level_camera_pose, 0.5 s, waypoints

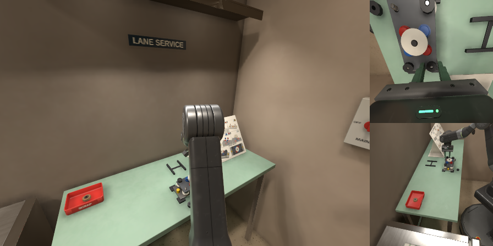R 79 547 671, 0 100 0, -54 0 84, 33. Base. Camera 606, 0 35 94, 100 0 0
R520637418500600500446500584033 B500500500

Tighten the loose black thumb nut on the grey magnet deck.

R520637418500600500401500516003
